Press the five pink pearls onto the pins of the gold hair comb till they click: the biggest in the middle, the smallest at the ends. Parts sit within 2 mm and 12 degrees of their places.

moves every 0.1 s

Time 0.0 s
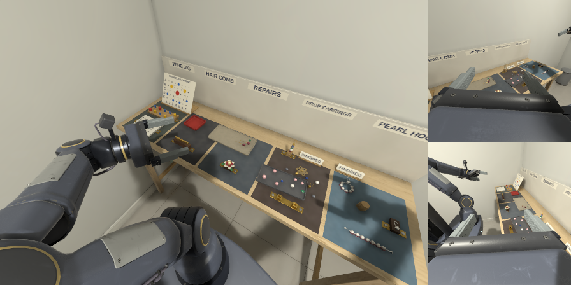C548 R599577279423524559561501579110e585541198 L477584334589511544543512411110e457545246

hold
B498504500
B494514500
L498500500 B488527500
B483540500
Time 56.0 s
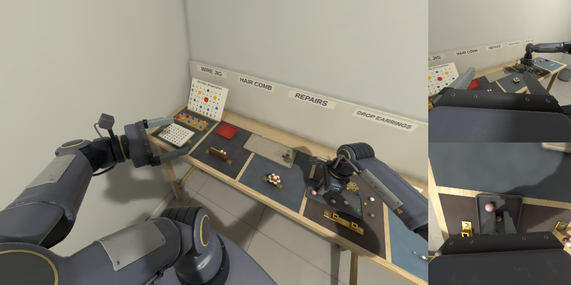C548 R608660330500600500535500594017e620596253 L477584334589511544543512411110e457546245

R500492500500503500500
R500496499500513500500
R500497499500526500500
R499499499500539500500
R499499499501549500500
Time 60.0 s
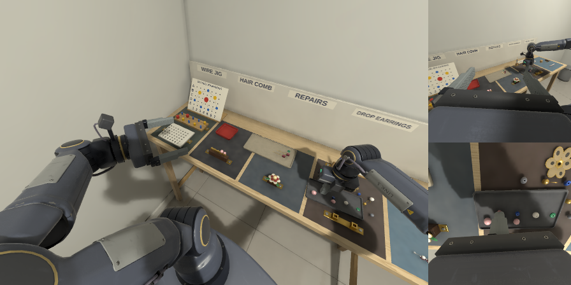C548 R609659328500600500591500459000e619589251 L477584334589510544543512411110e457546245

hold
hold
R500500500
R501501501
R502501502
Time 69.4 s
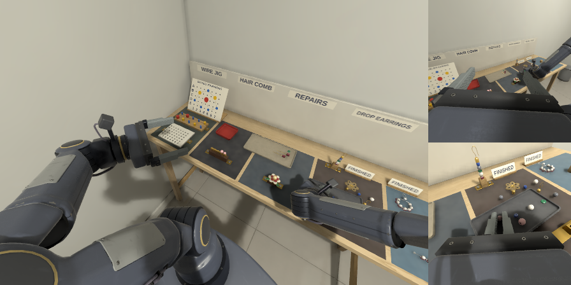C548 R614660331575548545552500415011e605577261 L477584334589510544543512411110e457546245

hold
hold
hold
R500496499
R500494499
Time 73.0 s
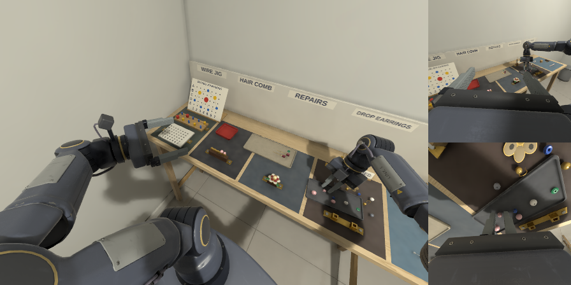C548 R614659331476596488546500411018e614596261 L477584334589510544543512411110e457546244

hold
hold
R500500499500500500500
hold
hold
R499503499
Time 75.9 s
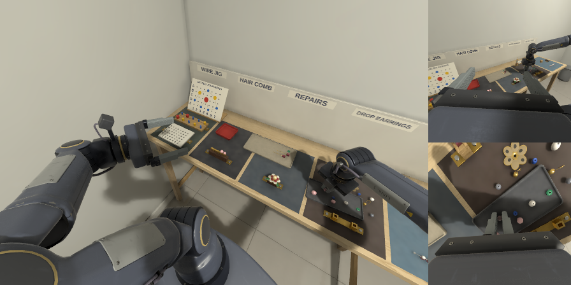C548 R614659331517598511548501412011e615580250 L477584334589510544543512411110e457546245

R500498499509499484500e493485495
R499498500509499484500
R499498499510499483500
R499498499510499483500
R499499499509499484500
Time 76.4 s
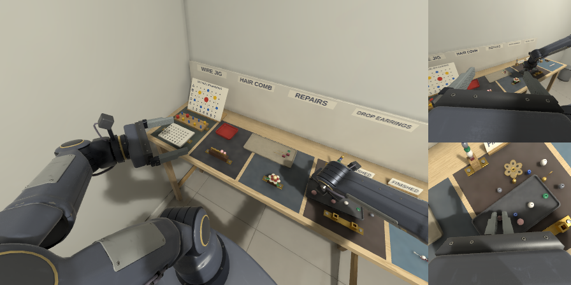C548 R614658331547584528550501413011e610572250 L477583334589510544543512411110e457546244

R500499500509499484500
R500499499509499484500
R499499499510499484500
R499499499510500484500
R499500500509500485500
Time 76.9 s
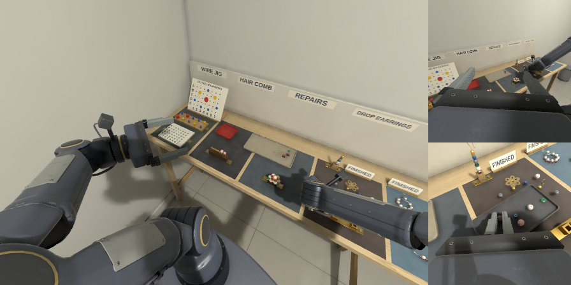C548 R614658331566564540551501414011e604570255 L477583334589510544543512411110e457546244

R499500500507500487500
R499500499506499489500
R500500499505499492500
R500500499503500494500
R500501499502500497500
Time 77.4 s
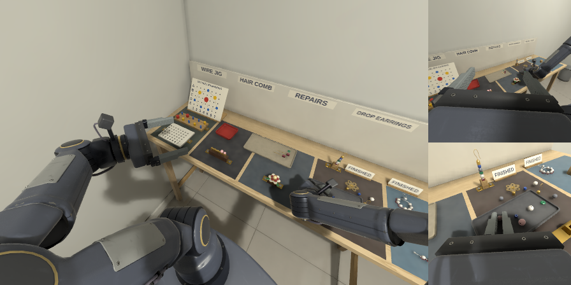C548 R614659331576546546552500415011e601574262 L477583334589510544543512411110e457546244

R500501499
R500502499
R500502499
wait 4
R500500499500500500508
hold
hold
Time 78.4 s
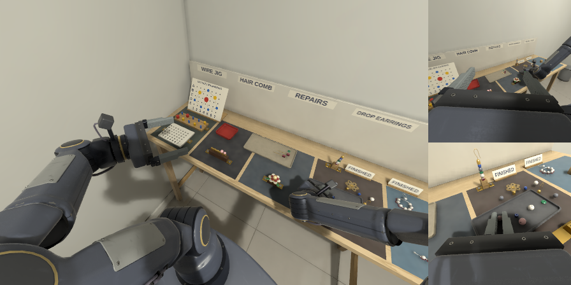C548 R614660331576545547553500415011e601575262 L477583334589510544543512411110e457546244

hold
hold
hold
hold
R500496499
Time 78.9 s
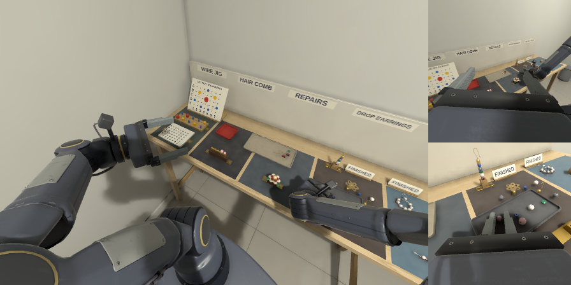C548 R614660331576546547553500415019e601575262 L477583334589510544543512411110e457546244

R500494499
R500493499
R500495499
R500497499
hold
hold
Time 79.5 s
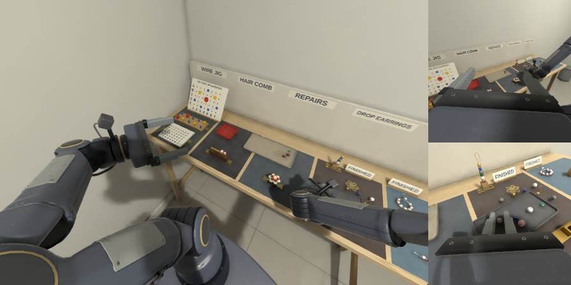C548 R614657331576546547553500415019e601573261 L477583334589510544543512411110e457546244

R500499500499498501500
R500500500498495502500
R500500499496492504500
R500501499495490506500
R500501500493487507500
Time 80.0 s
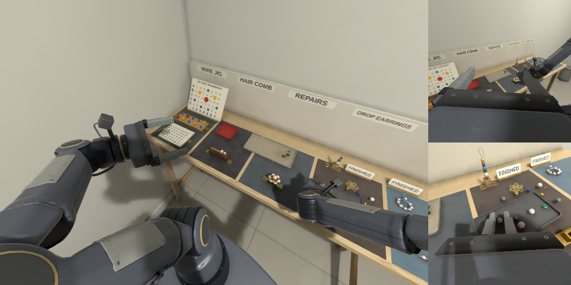C548 R614658331568552552561499421019e603570256 L477583334589510544543512411110e457546244

R500502501493485508500
R500502501493485508500
R499501500494487507500
R499501500496491505500
R500500500498494503500
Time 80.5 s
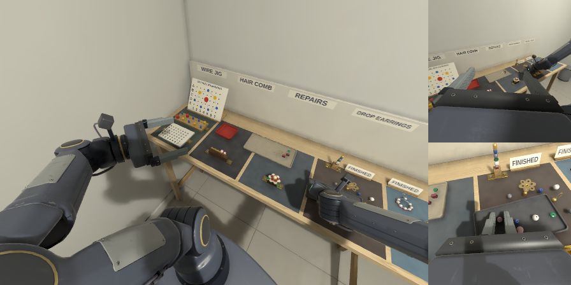C548 R614659332548565559578500437019e607566246 L477583334589510544543512411110e457546245

R500502499499497502500
R500502499
R500502499
hold
hold
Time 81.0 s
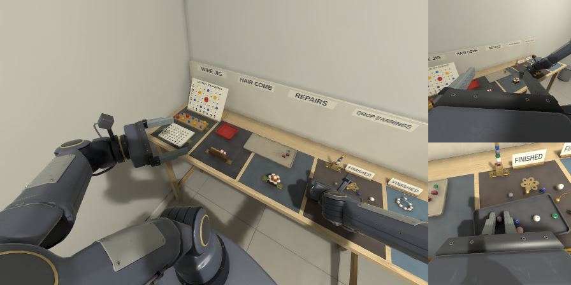C548 R614660332545567559579500439019e608566245 L477583334589510544543512411110e457546244

R500499500500500500481
hold
hold
R499500499
hold
hold
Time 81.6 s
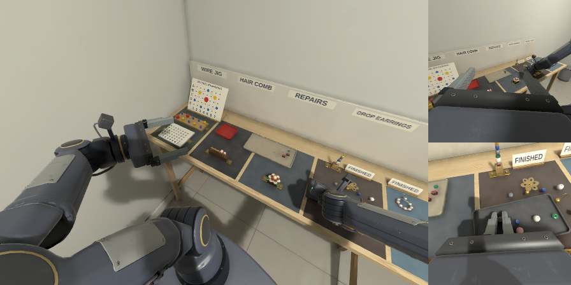C548 R614660332545567559579500439011e608566245 L477583334589510544543512411110e457546244

hold
hold
R499492499
R498483500500499500500
R490475505500494500500
R480473509500489500500
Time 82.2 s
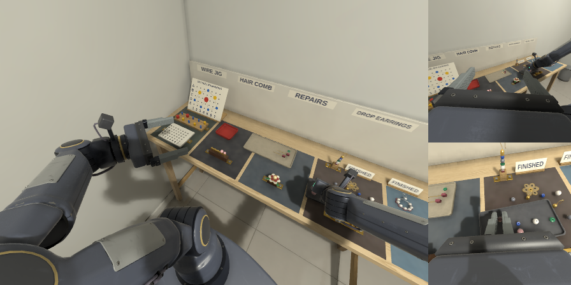C548 R611653333542567562583500444011e606562243 L477583334589510544543512411110e457546245

R468473515500484500500
R459477519500482500500
R453481521500481500500
R451485521500480500500
R450487522500479500500
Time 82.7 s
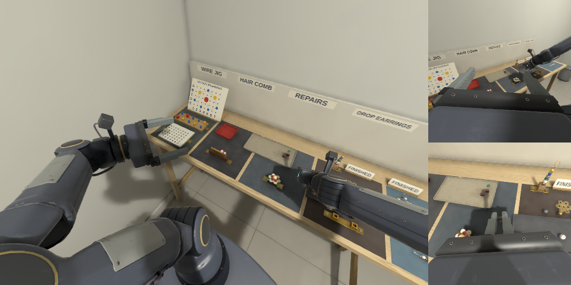C548 R589643344519567572597500474011e599557242 L477583334589510544543512411110e457546244

R450490522500480500500
R449492522500480500500
R450493521501480500500
R451494520501480500500e493506518
R450495520500480500500e497511520
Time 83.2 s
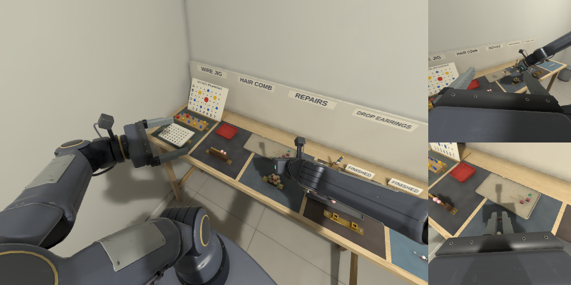C548 R563639355493567574600500510011e594557251 L477584334589510544543512411110e457546244

R451496520500480500500e503519522
R449496520500480500500e509528525
R449498520500480500500
R450498520501480500500
R450500519501480500500
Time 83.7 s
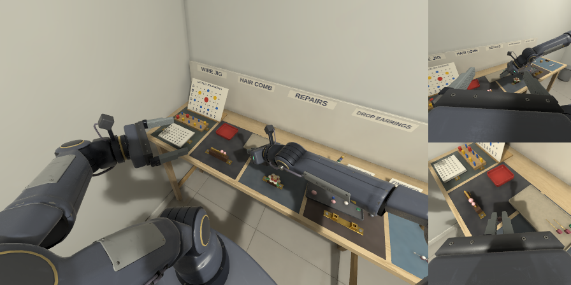C548 R536638366468567567590500544011e597572264 L477584334589510544543512411110e457546244

R449500519501479500500
R450501519500479500500
R451502519500480500500
R451504518501480500500
R452506517501481500500
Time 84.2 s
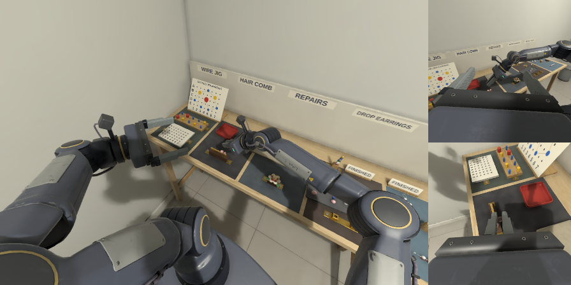C548 R510640377446567550568500573011e589595282 L477584334589511544543512411110e457546244

R458508515501483500500
R465509512501485500500
R478510508501491500500
R486512504501496500500
R494509501
